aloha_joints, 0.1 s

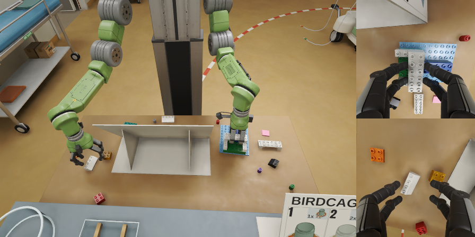R joints 17 21 14 49 149 101 22, 544 -341 55, 0 0 -100, -34 94 0, 62, tips 19 -39 146, 18 39 147, -18 39 147, -18 -38 147. L joints 12 -12 30 75 143 114 124, 431 274 66, 0 0 -100, -99 10 0, 30, tips 18 24 146, 18 -23 146, -18 -23 146, -18 23 146. Torso joints 805. Base. Camera 1011 117 802, -68 -10 -73, -7 100 -7
[0.218, -0.212, 0.531, 1.304, 2.489, 1.984, 2.169, 0.24, 0.018, 0.024, 0.146, 0.018, -0.023, 0.146, -0.018, -0.023, 0.146, -0.018, 0.023, 0.146, 0.300, 0.362, 0.250, 0.848, 2.597, 1.761, 0.377, 0.49, 0.019, -0.039, 0.146, 0.018, 0.039, 0.147, -0.018, 0.039, 0.147, -0.018, -0.038, 0.147, 0.805, 0.000, 0.000, 0.000]

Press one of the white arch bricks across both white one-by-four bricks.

[0.218, -0.227, 0.555, 1.322, 2.469, 2.022, 2.148, 0.35, 0.018, 0.032, 0.146, 0.018, -0.032, 0.146, -0.018, -0.032, 0.146, -0.018, 0.031, 0.146, 0.300, 0.361, 0.250, 0.848, 2.598, 1.761, 0.376, 0.49, 0.019, -0.039, 0.146, 0.018, 0.039, 0.147, -0.018, 0.039, 0.147, -0.018, -0.039, 0.147, 0.805, 0.000, 0.000, 0.000]
